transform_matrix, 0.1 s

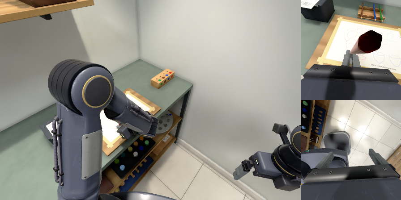R 240 -271 165, 0 0 -100, 0 -100 0, 110. L 413 245 40, 29 71 -64, 92 -38 0, 6. Base. Camera 50 16 628, 69 14 -71, 20 -98 0
right matrix: 1.000 0.000 -0.002 0.240 0.000 -1.000 0.000 -0.271 -0.002 0.000 -1.000 0.165; gripper: 0.110
left matrix: 0.245 0.924 0.293 0.413 0.586 -0.382 0.714 0.245 0.772 -0.003 -0.636 0.040; gripper: 0.006
base: 0.000 0.000 0.000

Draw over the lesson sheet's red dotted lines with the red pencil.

right matrix: 1.000 0.000 -0.001 0.240 0.000 -1.000 0.000 -0.271 -0.001 0.000 -1.000 0.165
left matrix: 0.247 0.923 0.294 0.418 0.592 -0.384 0.708 0.242 0.767 -0.001 -0.642 0.038; gripper: 0.000
